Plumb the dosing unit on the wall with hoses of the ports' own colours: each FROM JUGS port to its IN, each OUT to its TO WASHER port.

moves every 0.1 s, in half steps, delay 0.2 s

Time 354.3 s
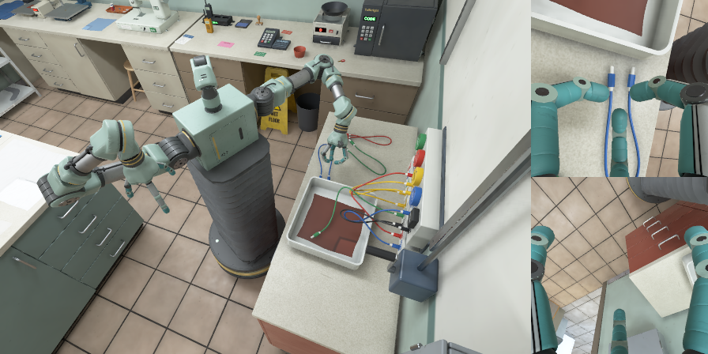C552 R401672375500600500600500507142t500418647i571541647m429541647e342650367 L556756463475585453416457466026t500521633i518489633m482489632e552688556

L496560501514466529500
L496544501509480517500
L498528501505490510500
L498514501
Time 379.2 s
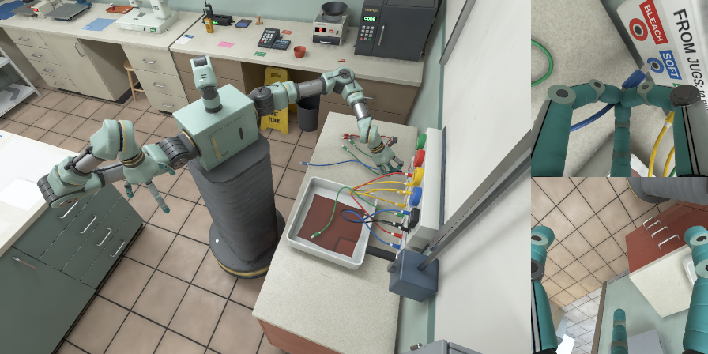C552 R401672375500600500600500507142t500418647i571541647m429541647e342650367 L622755446556579476572439467001t500510631i508498635m492500634e569686524

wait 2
L499498498499502502500
L499498496501506504500
L500498492501508504500
L501498490503508505500
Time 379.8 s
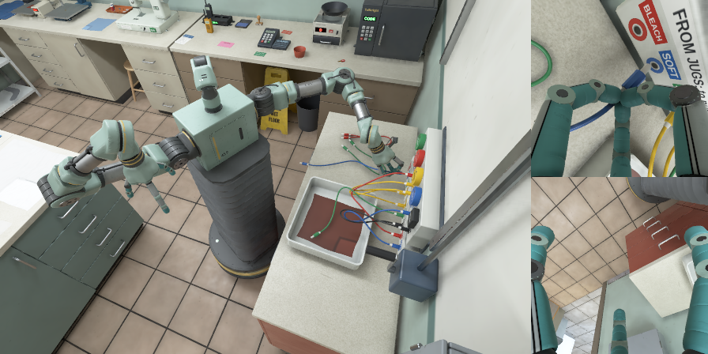C552 R401672375500600500600500507142t500418647i571541647m429541647e342650367 L623756445555580475573440467001t500510631i508498635m492500634e569686524

L500498494501506504500
hold
hold
hold
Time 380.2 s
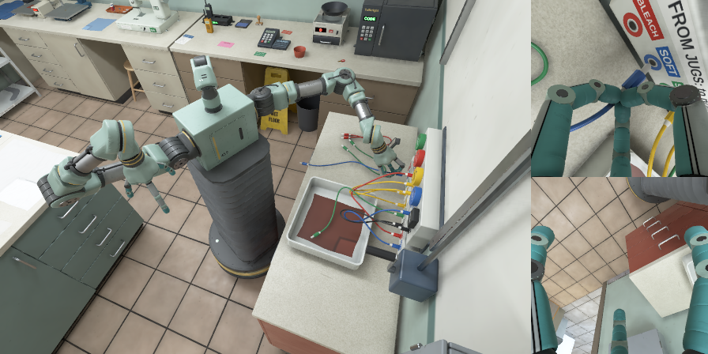C552 R401672375500600500600500507142t500418647i571541647m429541647e342650367 L623756444552581474573442464001t500510631i508498635m492500634e570686522

hold
L502496499
L505496497
L510498495
L512498495
